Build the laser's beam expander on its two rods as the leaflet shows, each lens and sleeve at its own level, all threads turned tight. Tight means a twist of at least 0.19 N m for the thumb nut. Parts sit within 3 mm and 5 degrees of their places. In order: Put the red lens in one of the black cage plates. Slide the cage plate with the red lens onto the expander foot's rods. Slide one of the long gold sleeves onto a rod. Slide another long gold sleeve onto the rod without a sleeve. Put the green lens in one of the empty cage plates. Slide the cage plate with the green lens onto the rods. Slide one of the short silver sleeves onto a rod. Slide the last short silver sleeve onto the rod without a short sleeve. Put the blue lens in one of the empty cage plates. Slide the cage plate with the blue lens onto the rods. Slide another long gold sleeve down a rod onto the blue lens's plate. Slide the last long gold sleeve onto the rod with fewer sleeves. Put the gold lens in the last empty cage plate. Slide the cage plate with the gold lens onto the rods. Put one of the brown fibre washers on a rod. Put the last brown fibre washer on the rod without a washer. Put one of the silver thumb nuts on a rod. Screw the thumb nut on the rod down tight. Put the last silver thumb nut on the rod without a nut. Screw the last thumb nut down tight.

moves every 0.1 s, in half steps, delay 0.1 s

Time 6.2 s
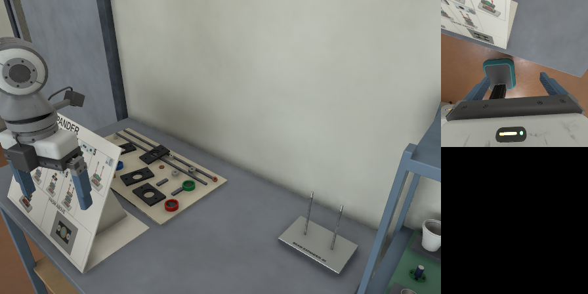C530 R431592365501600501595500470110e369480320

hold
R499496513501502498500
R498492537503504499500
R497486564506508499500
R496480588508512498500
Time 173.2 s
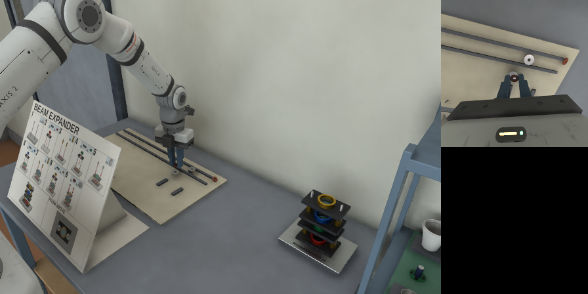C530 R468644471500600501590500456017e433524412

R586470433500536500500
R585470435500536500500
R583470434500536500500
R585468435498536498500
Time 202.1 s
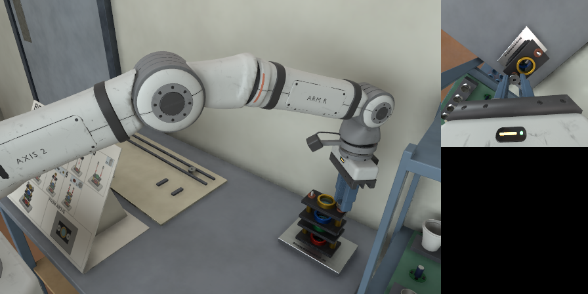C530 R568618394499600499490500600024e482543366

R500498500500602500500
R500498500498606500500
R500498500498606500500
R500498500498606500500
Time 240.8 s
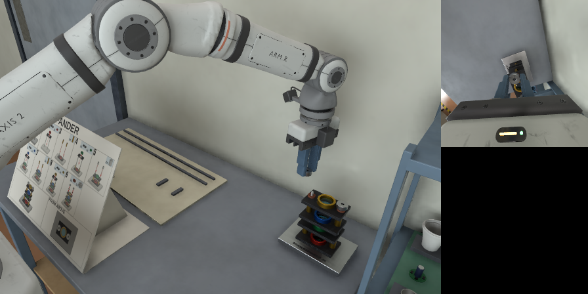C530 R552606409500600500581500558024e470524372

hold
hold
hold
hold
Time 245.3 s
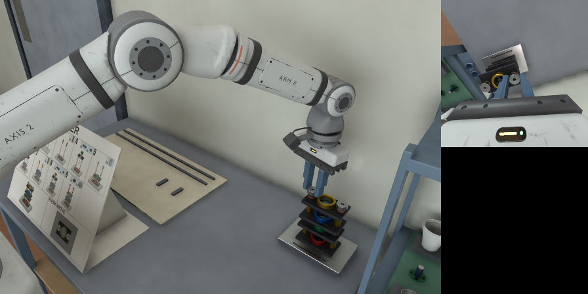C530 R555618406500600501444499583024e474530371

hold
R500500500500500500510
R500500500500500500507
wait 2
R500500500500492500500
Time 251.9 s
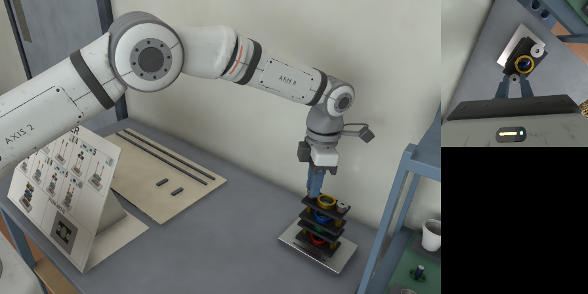C530 R555618406500600500489500401022e474530371

R500500500498606500500
R500500500498608500500
R500500500498608500500
R500500500498606500500
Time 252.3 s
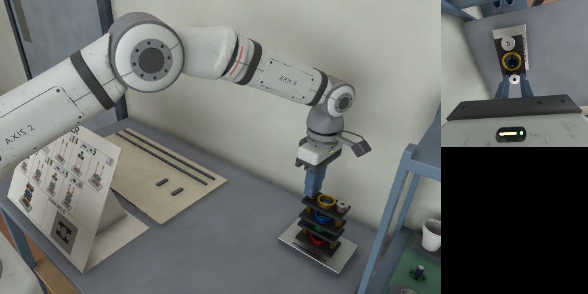C530 R555618406499600500422500438022e474530371

R500500500498606500500
R500500500498606500500
R500500500498606500500
R500500500498608500500
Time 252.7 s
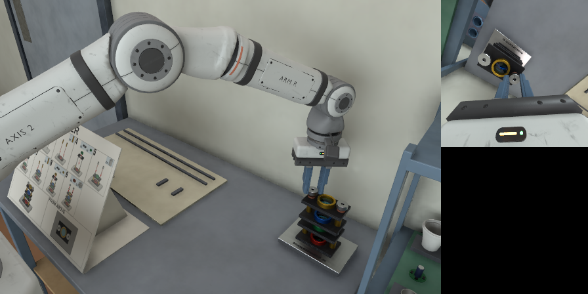C530 R555618406499600500401499511022e474531371

R500500500498608500500
R500500500498600500500
R500500500498562500500
R500500500500524498500
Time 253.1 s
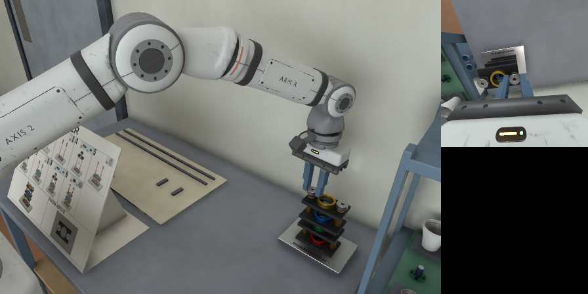C530 R555618406499600501436499577022e474531371

hold
R500500500500500500500
hold
hold
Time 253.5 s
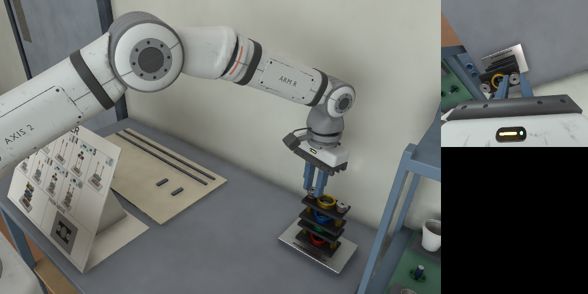C530 R555618406500600501445499583022e474530371

R500500500500500500510
R500500500500500500509
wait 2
R498500500500492500500
R498500500500456500500
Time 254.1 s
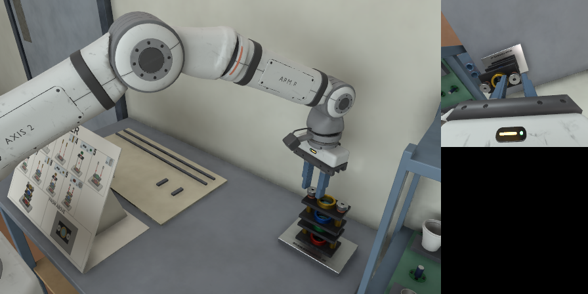C530 R555618406500600501445499583031e474530371

R500498500500416500500
R500498500500398500500
R500500500502394500500
R500500500502394500500
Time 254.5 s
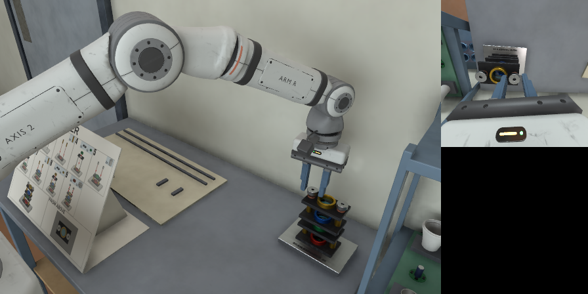C530 R555618406500600500416500554031e474530371

R500498498500394500500
R500498500500394500500
R500500500502394502500
R500500500502394502500
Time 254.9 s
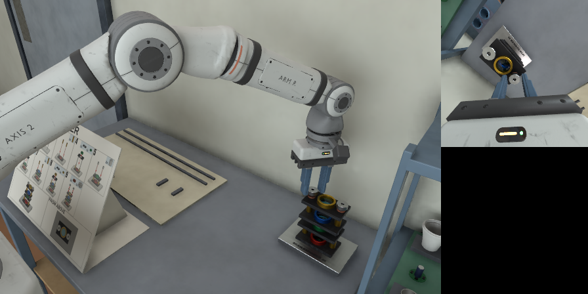C530 R555618406500600500405500470031e474530371

R500500498500392500500
R498500500500392500500
R498500500502394500500
R500500500502394500500
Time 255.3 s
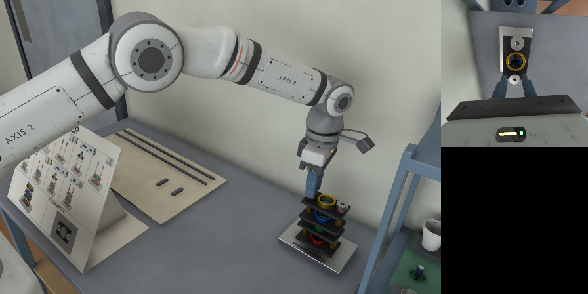C530 R555618406500600500454500411031e474530371

R500498500500394500500
R500498500500394500500
R500498500500394500500
R500500498502394500500
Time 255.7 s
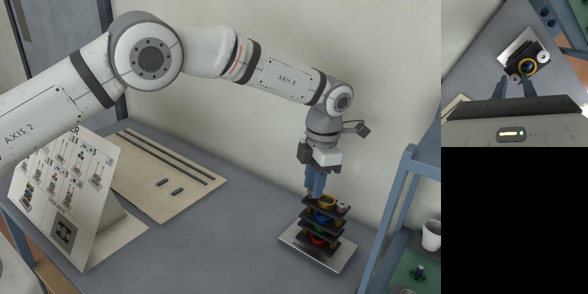C530 R555618406500600500530500405031e474530371

R500498500502394502500
R500498500500394500500
R500500500500392500500
R498500500500392500500
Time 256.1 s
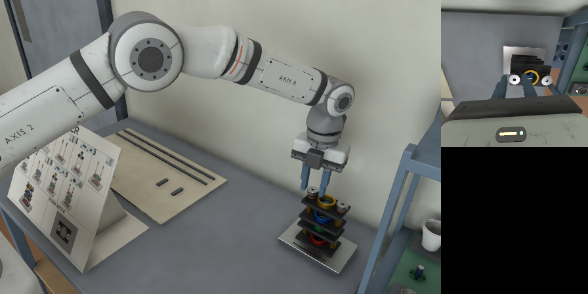C530 R555618406500600500589500454031e474530371

R500500500502394500500
R500498500502394500500
R500498500500394500500
R500500500500394500500
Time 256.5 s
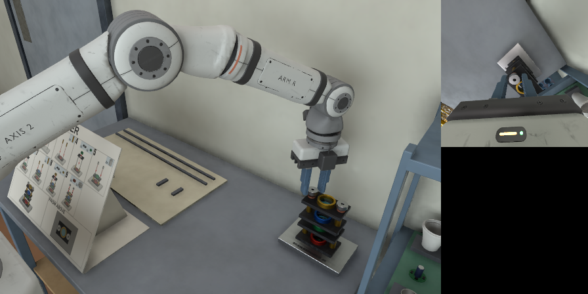C530 R555618406500600501595500530031e474530371

R500500500502394500500
R500500498502394500500
R500498498500400500500
R500498500500436500500
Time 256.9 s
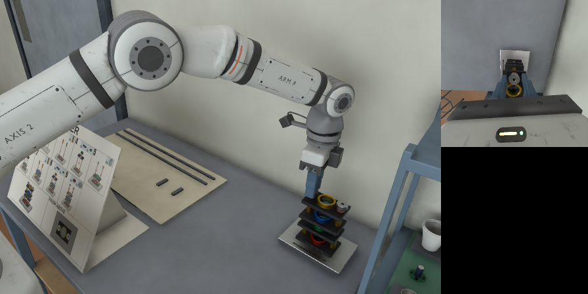C530 R555618406500600501555499584031e474530371

hold
hold
R498500500500500500469
hold
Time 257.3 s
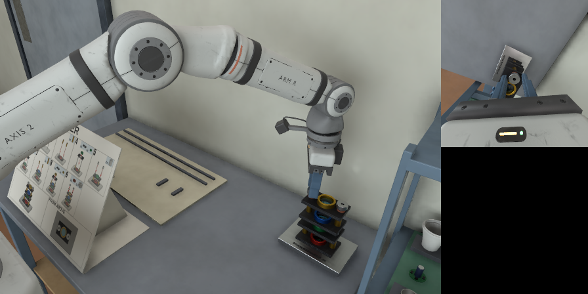C530 R555618406500600501520499598031e474530371

R500500500
hold
hold
hold
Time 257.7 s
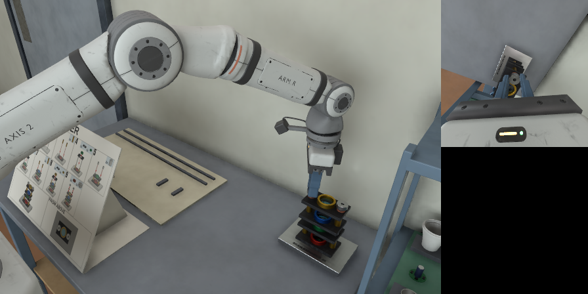C530 R555618406500600500519500598022e474530371

R500500500500508500500
R500500500500544500500
R502500500500584500500
R500500500498602500500
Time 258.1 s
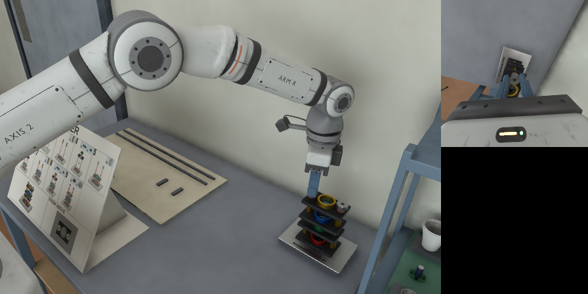C530 R555618406500600501532500595022e474530371

R500500500498606500500
R500500500498606500500
R500500500498606500500
R500500500498606500500
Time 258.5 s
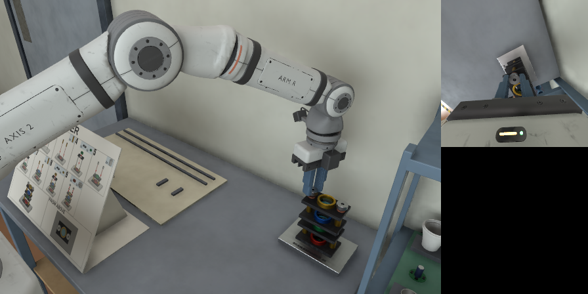C530 R555618406500600501593500537022e474530371

R500500500498606500500
R500500500498606500500
R500500500498608500500
R500500500498608500500
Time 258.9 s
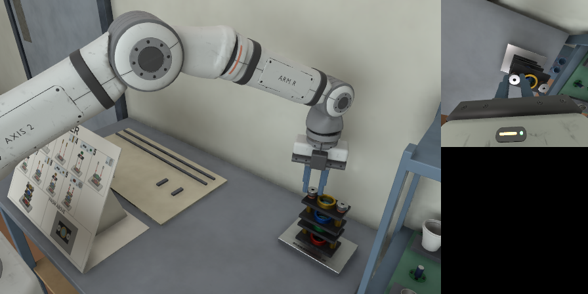C530 R555618406500600500595500470022e474530371

R500500500500606500500
R500500500500606498500
R498500500498606498500
R498500500498606500500
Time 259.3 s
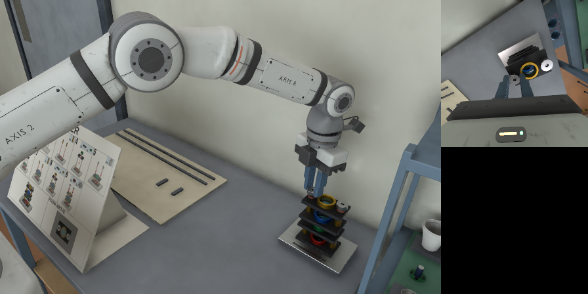C530 R555618406500600500537500407022e474530371

R498500500498606500500
R498500500498608500500
R498500500498608500500
R498500502498606500500
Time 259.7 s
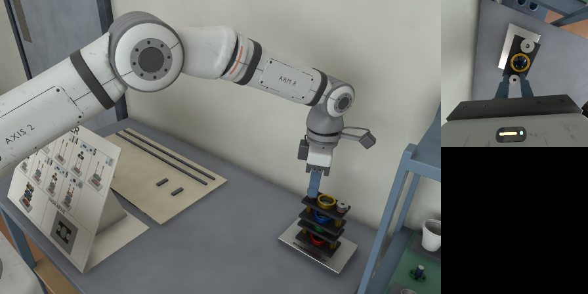C530 R555618406500600500470500405022e474530371

R498500502500606500500
R500500502500606500500
R500500502500606500500
R500500502498606500500
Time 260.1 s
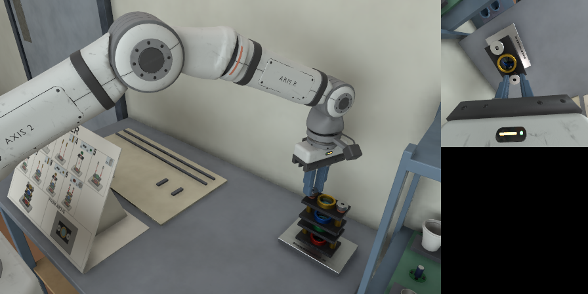C530 R555618406500600500407500463022e474530371

R500500502498608500500
R500500502500608500500
R500500502500606500500
R500500502500606500500
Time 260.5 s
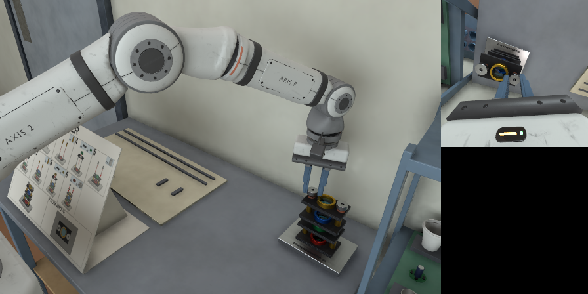C530 R555618406499600500405499531022e474531371

R500500502498600498500
R500500502498564498500
hold
hold
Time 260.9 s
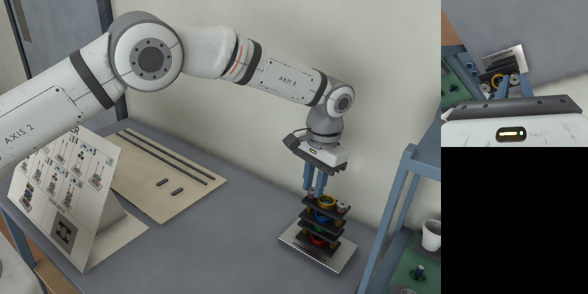C530 R555618406500600500444500583022e474530371

hold
R500500502500500500510
R500500502500500500509
hold
hold
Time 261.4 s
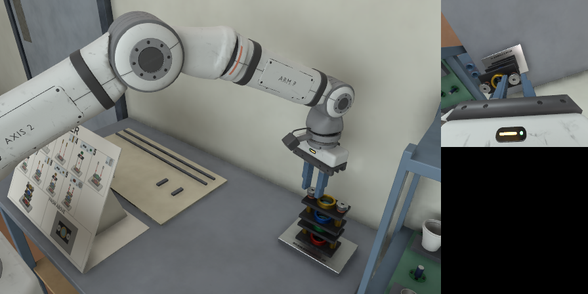C530 R555618406500600500445499584031e474530371

R500498498500476500500
R500498498502434500500
R500498500502404500500
R500498500500394500500
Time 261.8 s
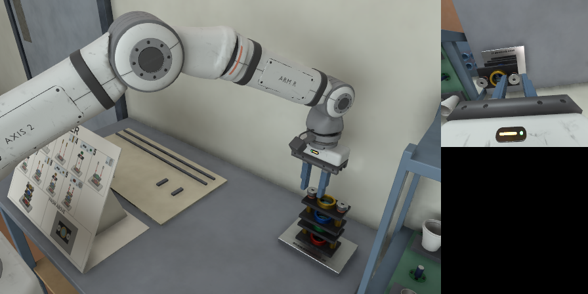C530 R555618406499600501422499562031e474530371

R500498500500394500500
R500500500502394500500
R500500498502394502500
R500500498500394500500
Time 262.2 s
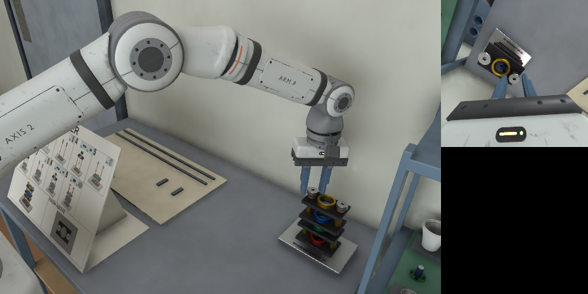C530 R555618406500600500401500489031e474530371

R500500500500392500500
R500498500502392500500
R500498500502394502500
R500500500500394500500
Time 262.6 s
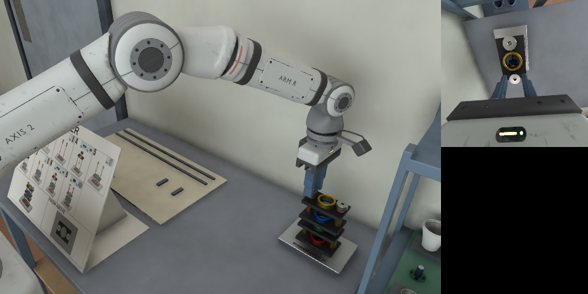C530 R555618406500600500438500422031e474530371

R500500500500394500500
R498498500500394500500
R500498498502394500500
R500500500502394502500
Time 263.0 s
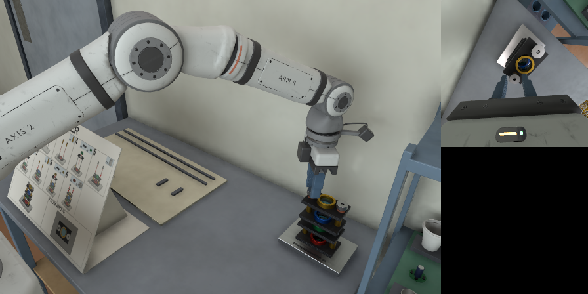C530 R555618406500600500511500401031e474530371

R500500500500394500500
R500500500500394500500
R498498500500392500500
R500498500502392500500
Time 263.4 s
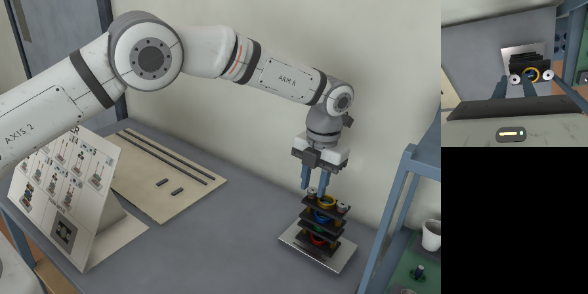C530 R555618406500600500571500430031e474530371

R500500500502394500500
R500500500500394500500
R500498500500394500500
R500498500500394500500
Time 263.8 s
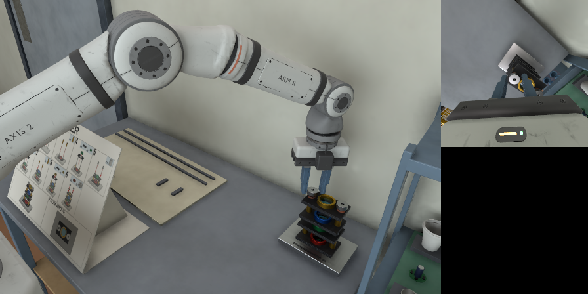C530 R555618406500600500600500501031e474530371

R500498498502394500500
R500500500502394500500
R500500500500394500500
R498500500500394500500
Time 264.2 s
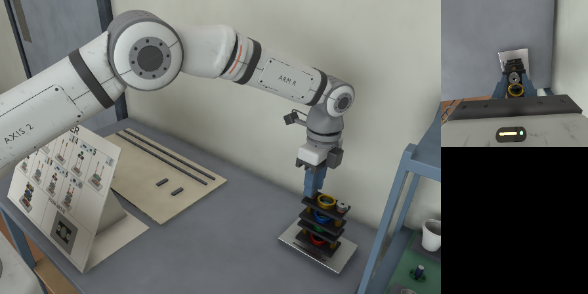C530 R555618406500600501570499572031e474530371

R498498500500416500500
R500498500500458500500
hold
hold
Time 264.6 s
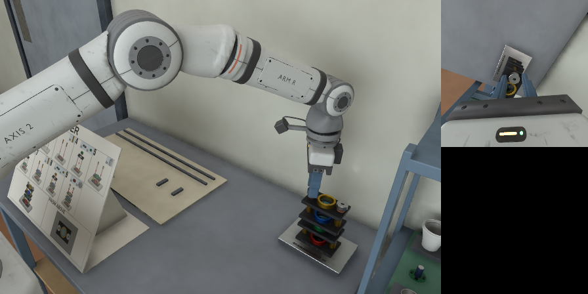C530 R555618406500600500519500598031e474530371

R500500498500500500469
hold
hold
hold
hold
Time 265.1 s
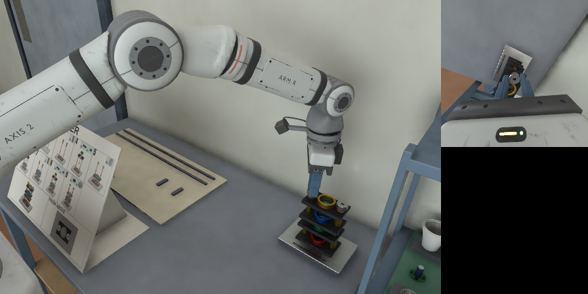C530 R555618406500600500519500598023e474530371

hold
R500498500500524500500
R500500500500566500500
R500500500500596500500
